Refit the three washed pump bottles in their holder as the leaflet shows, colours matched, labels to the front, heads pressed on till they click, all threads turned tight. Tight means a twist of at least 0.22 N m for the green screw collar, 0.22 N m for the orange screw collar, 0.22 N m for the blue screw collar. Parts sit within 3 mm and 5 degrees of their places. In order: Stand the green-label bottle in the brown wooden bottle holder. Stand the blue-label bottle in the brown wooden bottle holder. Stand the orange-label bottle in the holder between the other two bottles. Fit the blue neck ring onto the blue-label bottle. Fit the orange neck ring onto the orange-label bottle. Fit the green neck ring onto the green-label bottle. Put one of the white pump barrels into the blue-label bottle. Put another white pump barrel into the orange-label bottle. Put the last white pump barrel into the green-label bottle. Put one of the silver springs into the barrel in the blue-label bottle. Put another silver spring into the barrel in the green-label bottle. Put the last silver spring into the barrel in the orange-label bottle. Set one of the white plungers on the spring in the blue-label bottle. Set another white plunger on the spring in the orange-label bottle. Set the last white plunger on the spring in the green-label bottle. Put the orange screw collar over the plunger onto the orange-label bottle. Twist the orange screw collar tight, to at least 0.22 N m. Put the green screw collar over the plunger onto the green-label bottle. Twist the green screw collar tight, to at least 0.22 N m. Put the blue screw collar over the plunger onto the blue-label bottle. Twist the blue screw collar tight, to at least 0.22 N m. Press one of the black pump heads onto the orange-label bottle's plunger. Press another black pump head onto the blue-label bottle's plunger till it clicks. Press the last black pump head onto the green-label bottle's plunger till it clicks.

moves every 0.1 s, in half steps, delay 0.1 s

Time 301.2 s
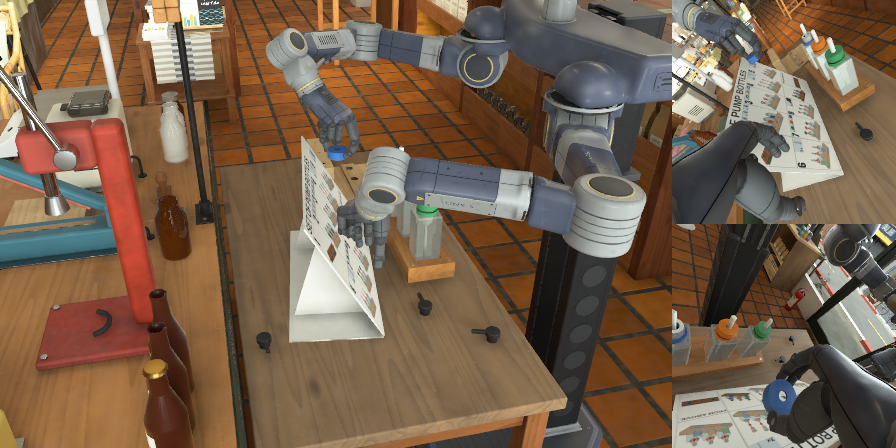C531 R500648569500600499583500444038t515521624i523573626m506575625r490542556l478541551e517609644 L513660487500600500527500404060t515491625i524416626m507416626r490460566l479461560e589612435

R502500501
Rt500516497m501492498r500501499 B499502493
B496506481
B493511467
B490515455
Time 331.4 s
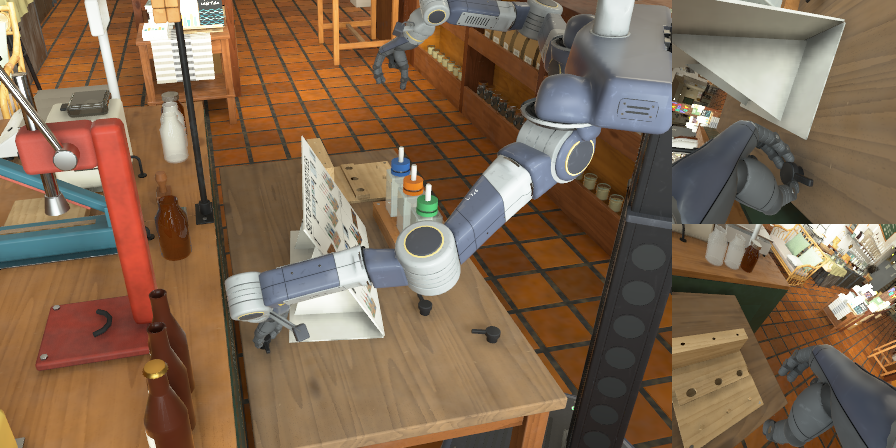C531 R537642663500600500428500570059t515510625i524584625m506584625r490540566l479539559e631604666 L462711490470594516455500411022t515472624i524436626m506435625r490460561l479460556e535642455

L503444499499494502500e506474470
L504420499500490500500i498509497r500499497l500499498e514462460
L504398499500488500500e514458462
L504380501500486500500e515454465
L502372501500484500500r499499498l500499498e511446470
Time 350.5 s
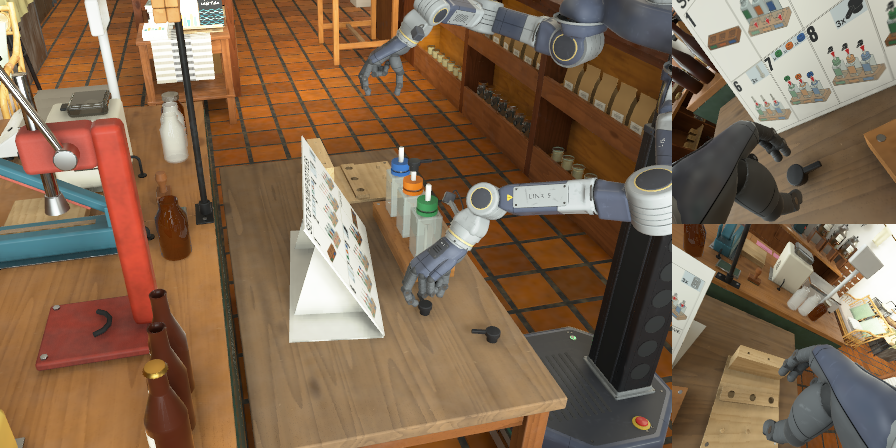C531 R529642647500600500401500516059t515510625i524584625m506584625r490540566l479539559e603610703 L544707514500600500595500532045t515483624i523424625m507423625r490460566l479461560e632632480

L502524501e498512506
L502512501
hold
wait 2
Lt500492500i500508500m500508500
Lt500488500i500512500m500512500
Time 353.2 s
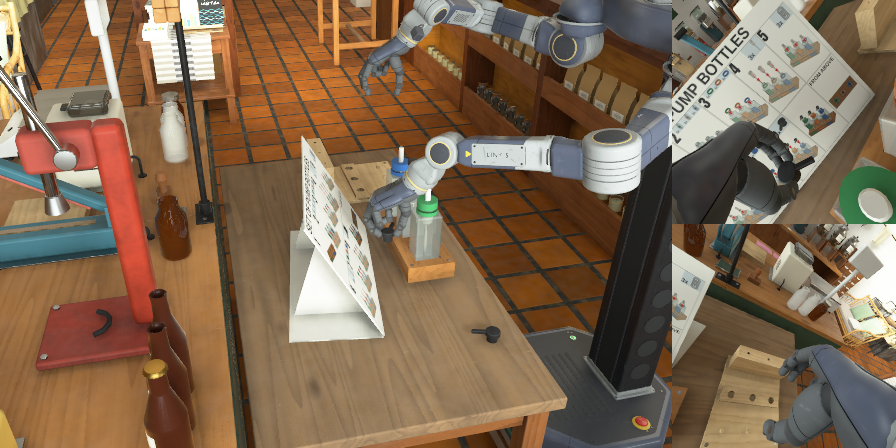C531 R529642647500600500401500516059t515510625i524584625m506584625r490540566l479539559e603610703 L525683546500600499595500469022t515472624i523435625m506434625r490457556l478458551e614619493

L499438610499550502500
L511440610499550502500
L523440608500548500500e468488561
L534442606500548500500e473482558
L543444600502546501500e477480553
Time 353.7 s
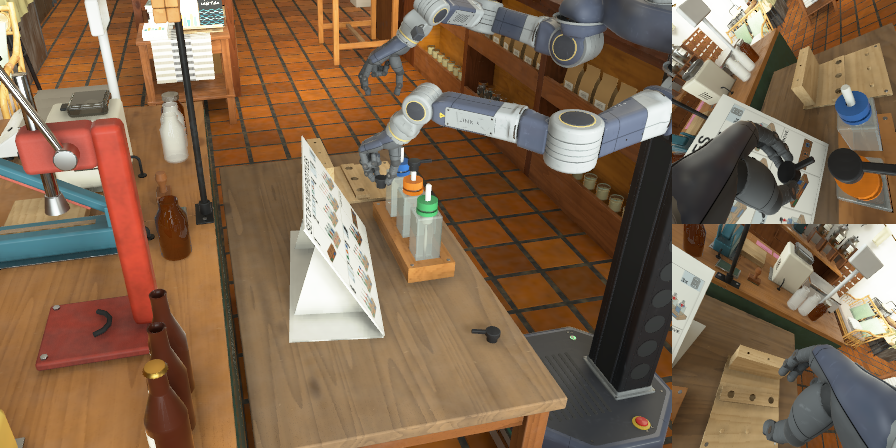C531 R529642647500600500401500516059t515510625i524584625m506584625r490540566l479539559e604610703 L525666577500600499570500428022t515472624i523435625m506434625r490457556l478458551e603617509

L549450594502542501500
L547456581500536500500
L540464565500528500500
L529482544500522500500
L519506524500518500500
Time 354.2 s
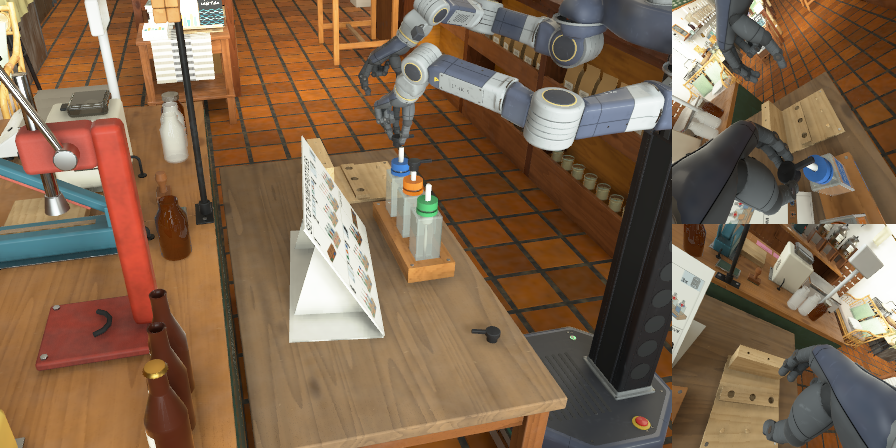C531 R529642647500600500401500516059t515510625i524584625m506584625r490540566l479539559e603610703 L536653602499600500539500408022t515472624i523435625m506434625r490457556l478458551e598612522

L511516510503514499500
hold
hold
hold
hold
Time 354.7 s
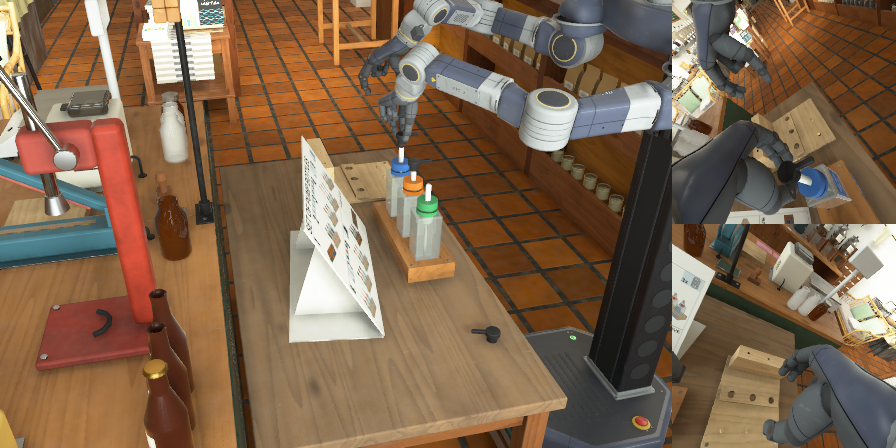C531 R529642647500600500401500516059t515510625i524584625m506584625r490540566l479539559e603610703 L538655605500600501529501404022t515472624i523435625m506434625r490457556l478458551e598614525

hold
L503500497
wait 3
L503500497
L501502496499502497500
L501504496499502496500
L503504499
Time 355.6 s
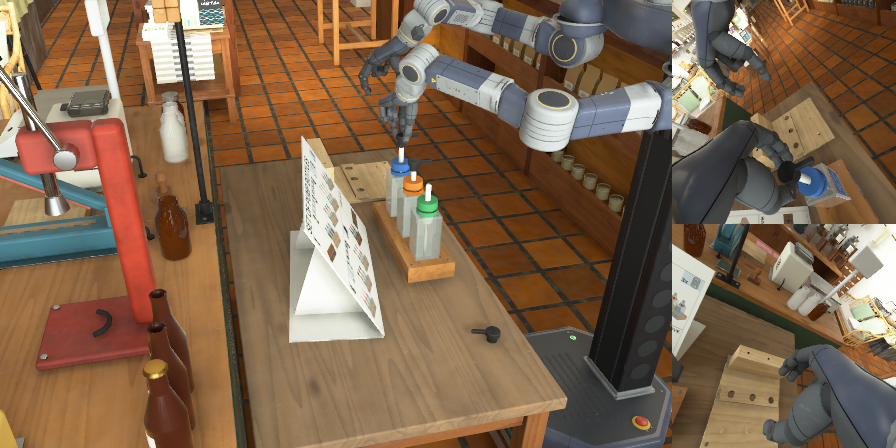C531 R529642647500600500401500516059t515510625i524584625m506584625r490540566l479539559e603610703 L538655605501600500529500404022t515472624i523435625m506434625r490457556l478458551e598615525

L501504496
L503506497
L503506497
L503506499
L503508499
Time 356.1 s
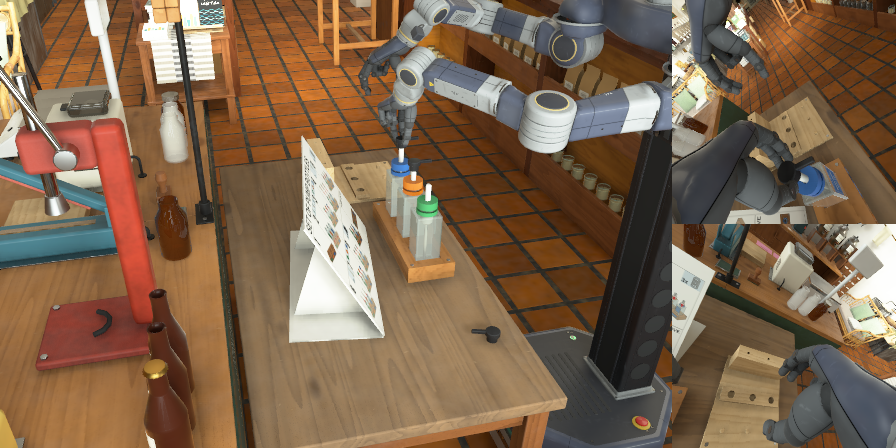C531 R529642647500600500401500516059t515510625i524584625m506584625r490540566l479539559e603610703 L538657605502600500528500404022t515472624i523435625m506434625r490457556l478458551e597616526

L503508499
L503508497
L503508497
hold
hold
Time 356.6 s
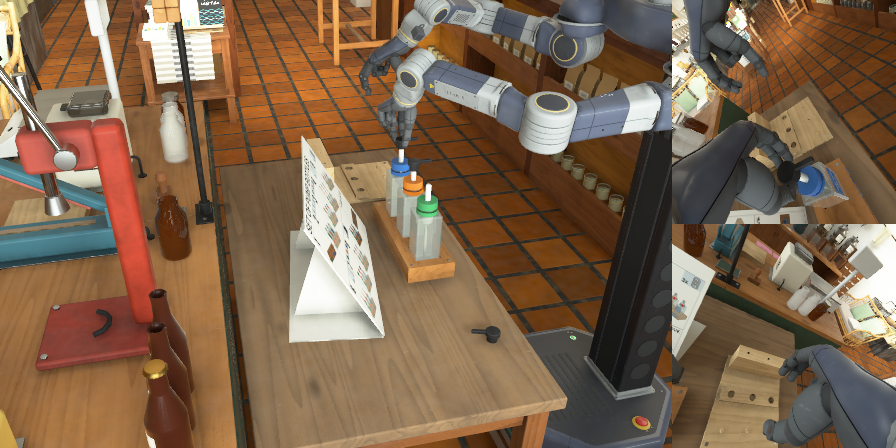C531 R530642647500600500401500516059t515510625i524584625m506584625r490540566l479539559e603610703 L538658605502600501529500404022t514472624i523435625m506435625r490457556l478458551e597616526

L503498497e499492502
L503488497
L503480497
L505476498
L505484498
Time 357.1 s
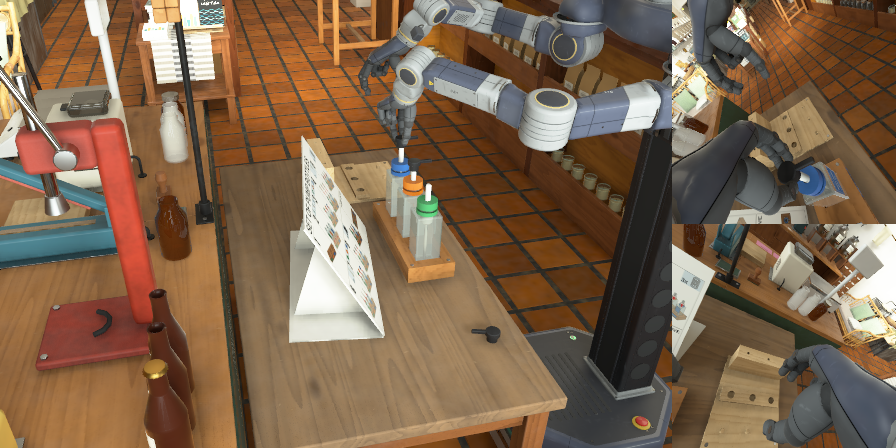C531 R529642647500600500401500516059t515510625i524584625m506584625r490540566l479539559e603610703 L538656605502600500528500404022t514472624i523435625m506435625r490457556l478458551e597614526

hold
hold
hold
L503500499
L504502499502498501500
L504504501
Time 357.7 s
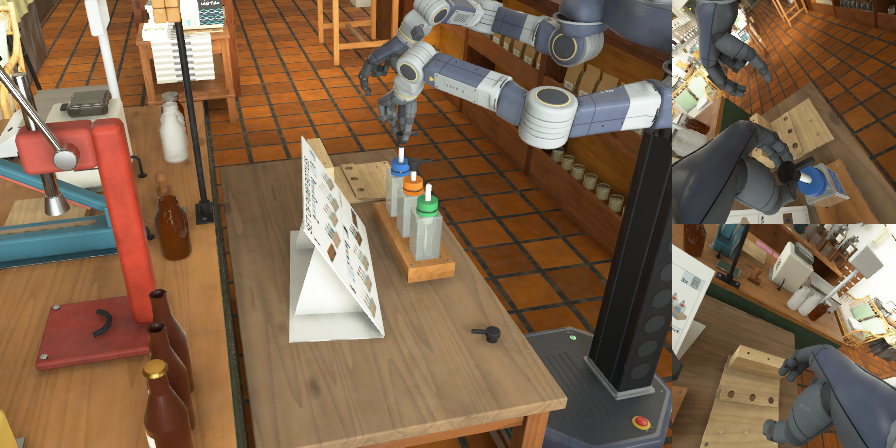C531 R529642647500600500401500516059t515510625i524584625m506584625r490540566l479539559e603610703 L538654605502600500529500404022t514472624i523435625m506435625r490457556l478458551e597614526

L503504499
L503506499
L503508497
L503508497
L503508499
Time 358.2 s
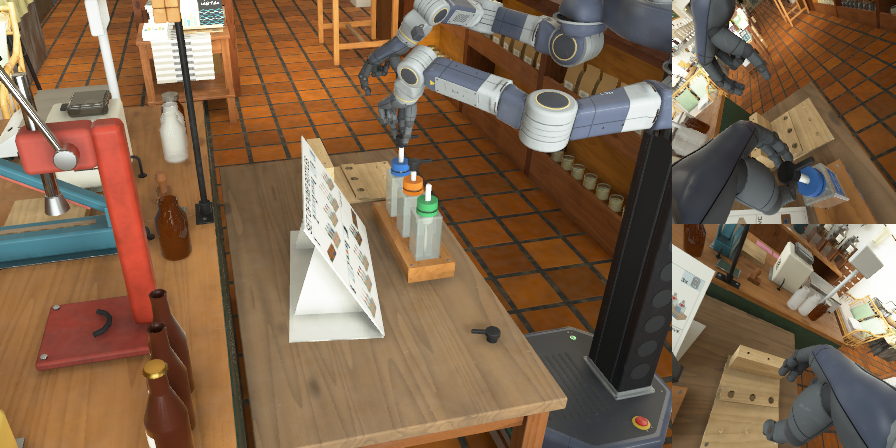C531 R529642647500600500401500516059t515510625i524584625m506584625r490540566l479539559e603610703 L538657605502600501529500404022t514472624i523435625m506435625r490457556l478458551e598615525

L504510499
L504510499
L503508497
hold
hold
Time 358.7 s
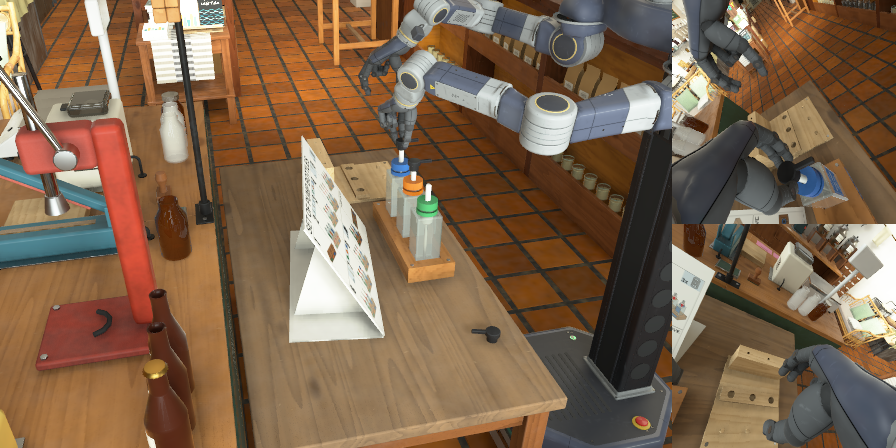C531 R529642647500600500401500516059t515510625i524584625m506584625r490540566l479539559e603610703 L539659605502600501529501404022t514472624i523435625m506435625r490457556l478458551e598617525

L503502499
hold
Lt501477492i499512496m500511495l500500501
Lt502469488i498516495m500515494
L503506497m499515493
L503512497t504468487i497516494m499516493
L503516497l500500499
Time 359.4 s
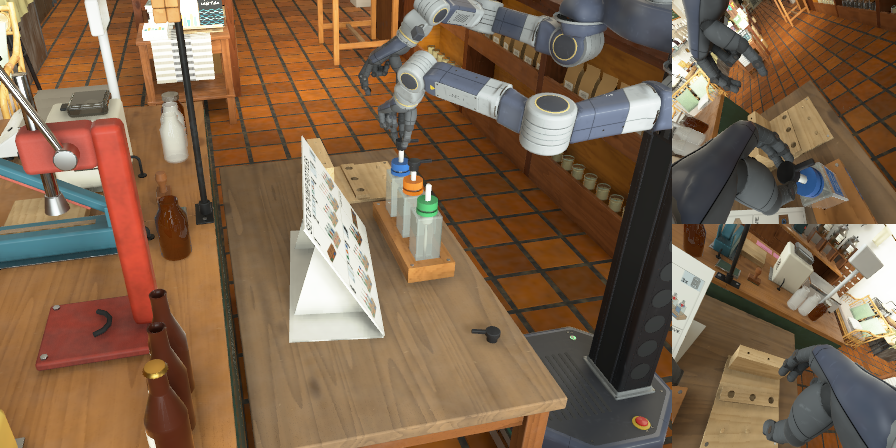C531 R529642647500600500401500516059t515510625i524584625m506584625r490540566l479539559e603610703 L538659605502600501529501404021t513471624i524436625m506435624r490457556l478458551e598617525

L503522497
L501526496
L501530496
L503534497
L502538494
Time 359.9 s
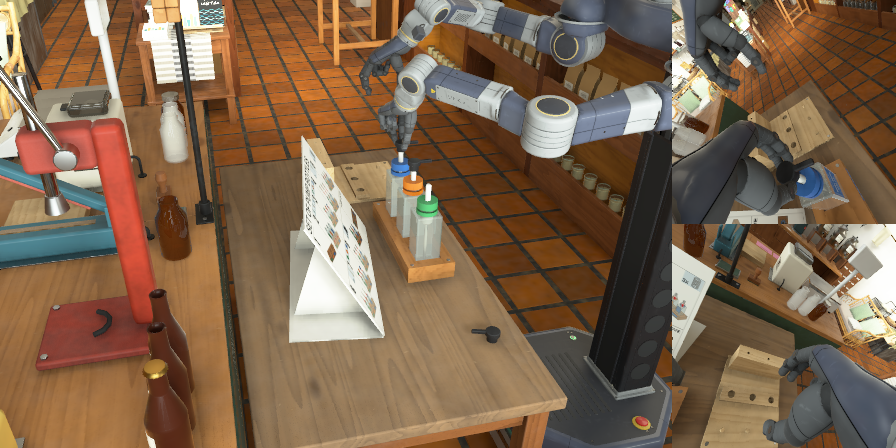C531 R530642647500600500401500516059t515510625i524584625m506584625r490540566l479539559e603610703 L538661605501600502529502404021t513471624i523436624m506435624r490457556l478458551e598618525

Le500508500
hold
L502524494
L502516494
L502508494
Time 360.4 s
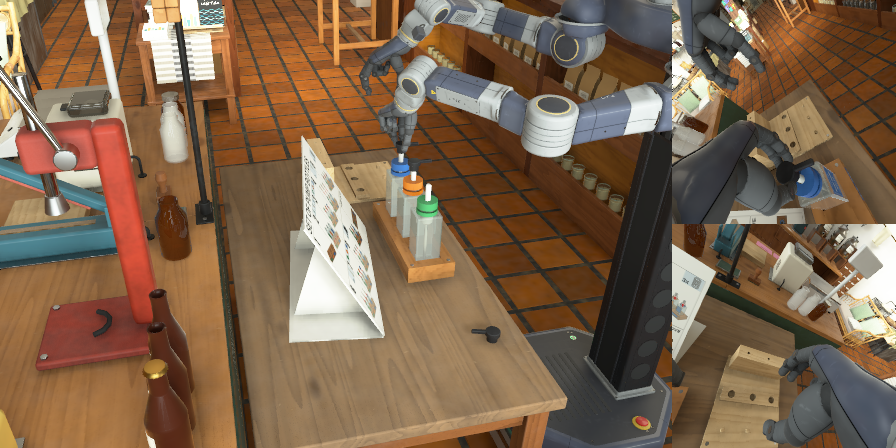C531 R530642647500600500401500516059t515510625i524584625m506584625r490540566l479539559e603610703 L539661605501600502529501404021t513472623i523437624m506435624r490457556l478458551e598618525

L501502496
L503500497
hold
hold
hold
L503500497
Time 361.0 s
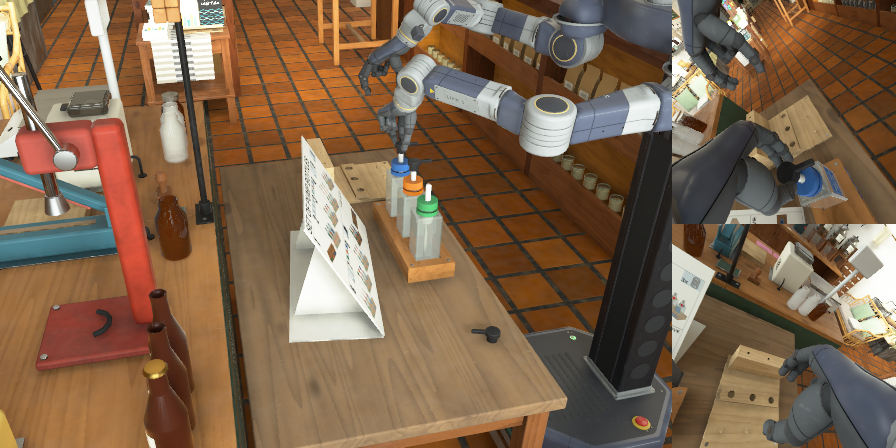C531 R529642647500600500401500516059t515510625i524584625m506584625r490540566l479539559e603610703 L538661605502600501529500404021t513472624i523437624m506435624r490457556l478458551e598617525

Lt505471489i499513496m499513495
L503500497500496500500t504475491i499511497m499512496
L503500497500494500500t504477493i499510498m500511497
L503500497500494500500t503479494i498509498m500510497
Lt503481494
Lt503482495i498509497
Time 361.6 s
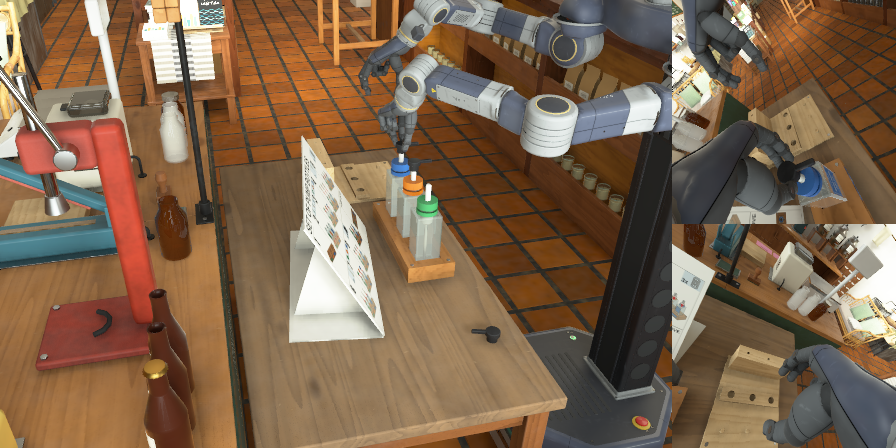C531 R529642647500600500401500516059t515510625i524584625m506584625r490540566l479539559e603610703 L539661605502600501532501405022t514471624i524436625m506434625r490457556l478458551e598617524

L503502499t502483495m500510496
Li499508497m500509496
Lm500508497
hold
Lt502484495i499507498
L503502497t501492498i499503499m500504499
L503504497t500501500i499500500m499500500
Lt500502500i500498500m500498500
Lt500503500i500497500m500497500
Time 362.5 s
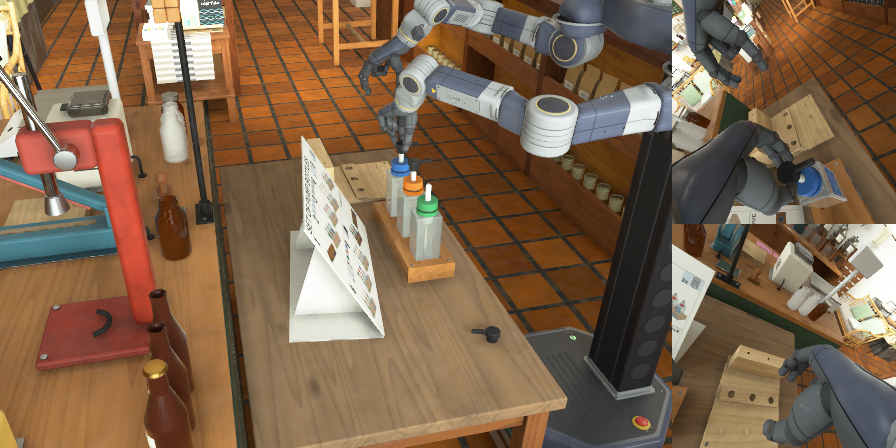C531 R529642647500600500401500516059t515510625i524584625m506584625r490540566l479539559e603610703 L538661605502600501533501406024t514474624i524435625m506434625r490457556l478458551e598617524

Lt500503500i500496500m501496500
L503498499t501508500i500491500m500491500r500502502l501501502
L503480499502498501500t501508500r500501504l500501503
L503454499502494501500i500494500r500503504l501502506
L505434491500482500500r500501506l500500504e502458490
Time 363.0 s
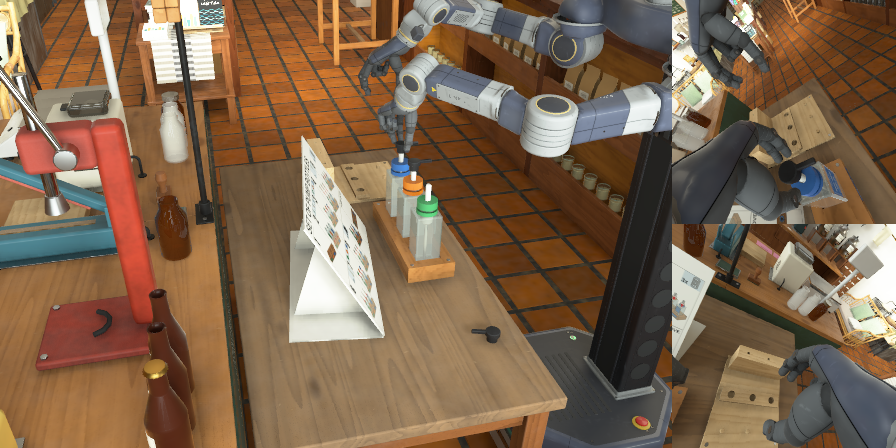C531 R529642647500600500401500516059t515510625i524584625m506584625r490540566l479539559e603610703 L538660605502600502533501406040t514481624i524426625m506425625r490458558l478459552e598617524

L509424480500466500500r500500504l500500502e508442471
L516434461499458502500r500500504l500500502
L523458442498456499500
L527486420500452500500r500500502
L535512398500450500500l501500501e552472408
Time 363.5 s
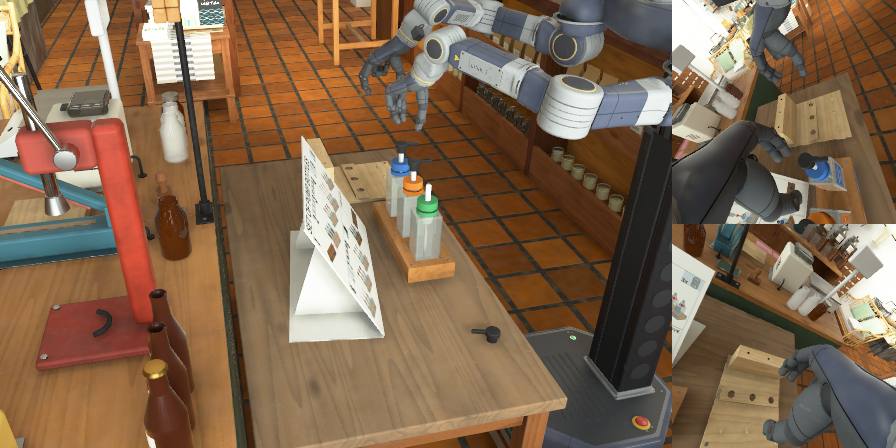C531 R530642647500600500401500516059t515510625i524584625m506584625r490540566l479539559e603610703 L541644597501600501560500420045t514483624i524424625m506424625r490460564l478460557e602604513

L539526385500450500500r500500501l501500501e564474406
L541534381499450497500e567482416
L543534381499450497500l500501501e569484425
L543534381500450500500e570490436
L540534383500450500500e572492443
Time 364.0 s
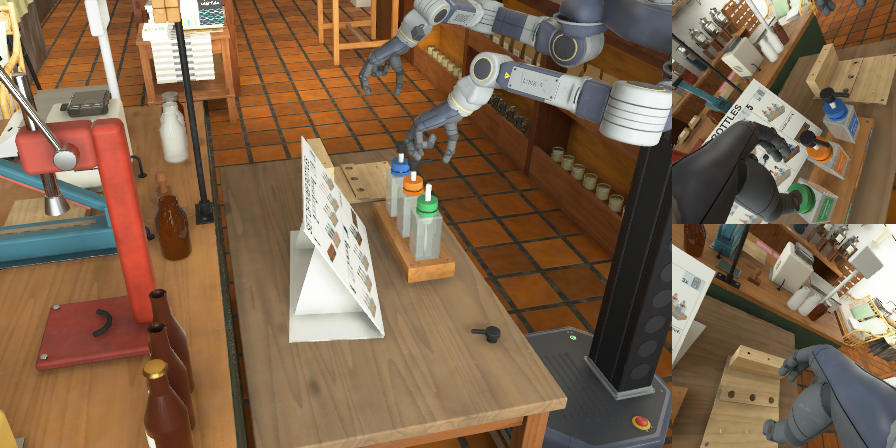C531 R529642647500600500401500516059t515510625i524584625m506584625r490540566l479539559e603610703 L551651566500600501591500458045t514484624i524424625m506423625r490460566l479460559e619597489

L540536383499450497500e568514446
L541536381499450497500e566532452
L541536381498450499500e571526456
L540534383498450499500e570516464
L539534385498450499500e568508471
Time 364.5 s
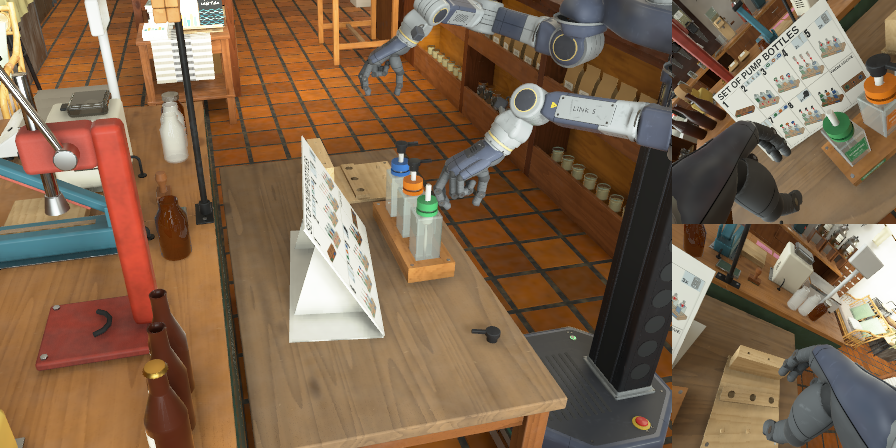C531 R529642647500600500401500516059t515510625i524584625m506584625r490540566l479539559e603610703 L563662530500600501600500509045t514484624i524424625m506424625r490460566l478461559e640601474

L539540385498448499500e558512481
L538548388498446499500e554520481
L534566400498444499500e529534489
L529586413498442499500e506550496
L523596436498444499500e485560499
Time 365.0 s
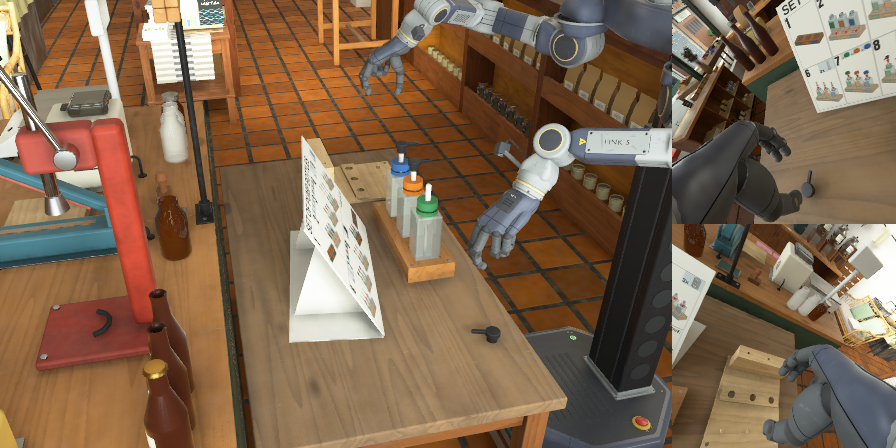C531 R530642647500600500401500516059t515510625i524584625m506584625r490540566l479539559e603610703 L573677499500600501582500558045t514484624i524424625m506423625r490460566l478461559e656607468

L514600460498448499500e470566506
L507588479498458499500e464566512
L505566493497470501500e470550513
L504540499497482501500
L504514501
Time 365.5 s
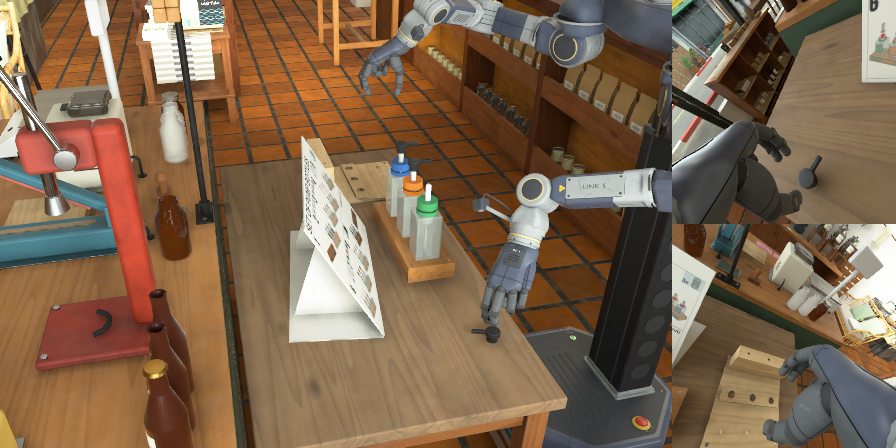C531 R529642647500600500401500516059t515510625i524584625m506584625r490540566l479539559e603610703 L575700491500600500553500585045t514484624i524424625m506423625r490460566l478461559e651623469

L502500501500500500500
hold
hold
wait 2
L499498502
hold
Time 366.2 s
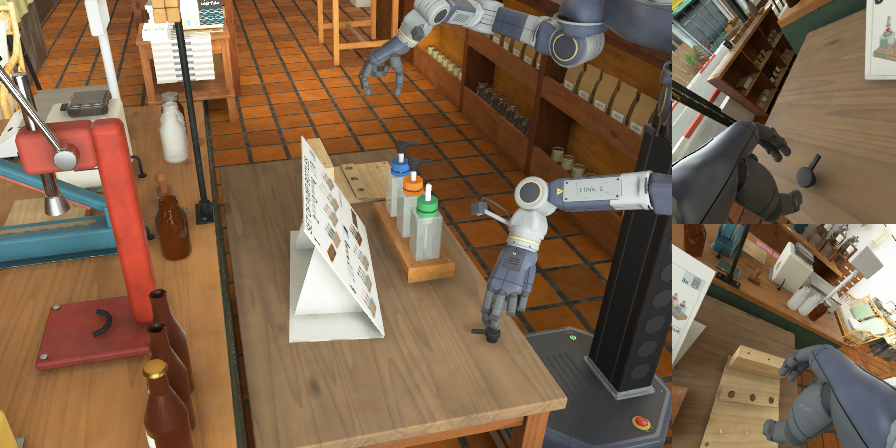C531 R529642647500600500401500516059t515510625i524584625m506584625r490540566l479539559e603610703 L575700491500600499552501586045t514484624i524424625m506423625r490460566l478461559e650624470

hold
L502502501
L501514503
L499528502
L499536502
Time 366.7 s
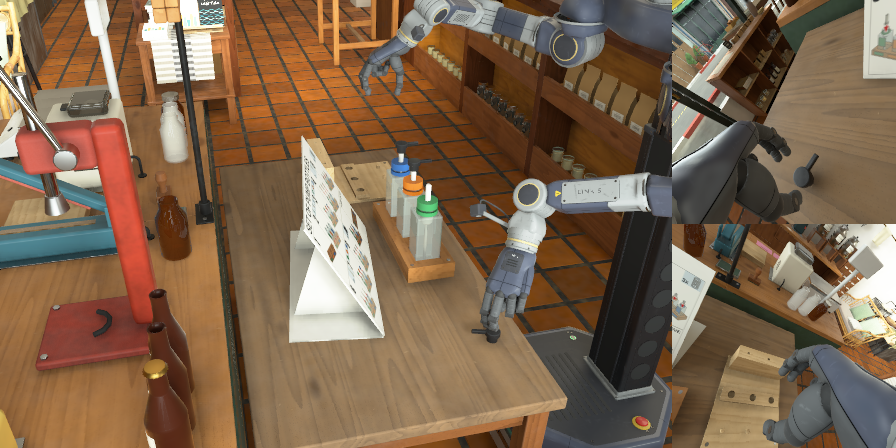C531 R530642647500600500401500516059t515510625i524584625m506584625r490540566l479539559e603610703 L575703492500600499552501585045t514484624i524424625m506423625r490460566l478461559e649625470

L499538502500502500500
L501532503e492514505
L502524501
L502512501
hold
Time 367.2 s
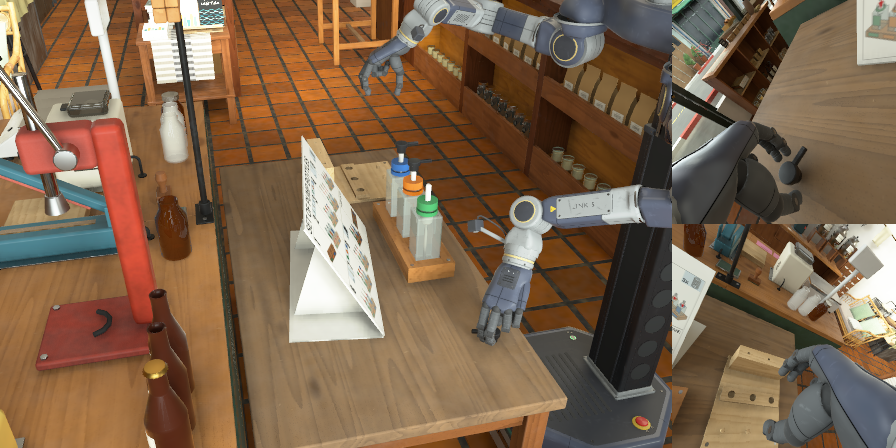C531 R529642647500600500401500516059t515510625i524584625m506584625r490540566l479539559e603610703 L575711492500600500553500585045t514484624i524424625m506423625r490460566l478461559e648630472

hold
Lt501496500i500503500m500504500
Lt501488500i500511500m500511500
Lm500511500
Lt500490500i500509500m500506500
Lt500497500i500501500
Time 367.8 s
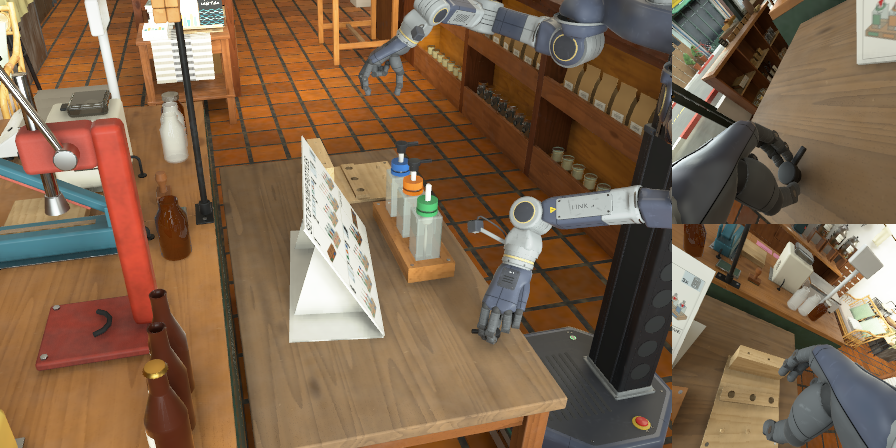C531 R529642647500600500401500516059t515510625i524584625m506584625r490540566l479539559e603610703 L574711492500600499553500585027t515474624i524433625m506433625r490460566l478461559e648631472

Lt500492498i499502499m500504498r500500498l501499498
Lt501486495i499505498m500507497r500500497
Li499506498l501499497
Lt501485496i499508498m500509497r500500497
Lt501486496r500500497l500500498
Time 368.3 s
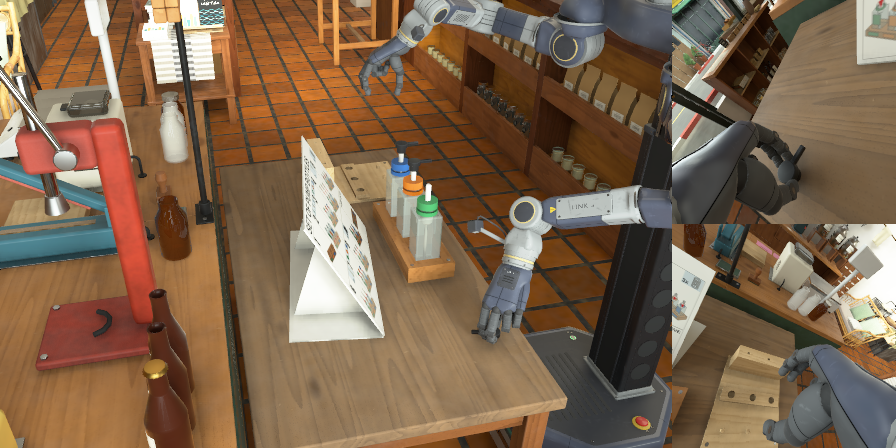C531 R529642647500600500401500516059t515510625i524584625m506584625r490540566l479539559e603610703 L574711492500600499553500585022t516471623i524434625m506434625r490460563l479460557e648631472

L502498501r500500497l500500498
L502486501500506500500r500500497l500500498
L501472503500516500500
L498462510500530500500r500499497l500499498
L494454521502542501500e515452488
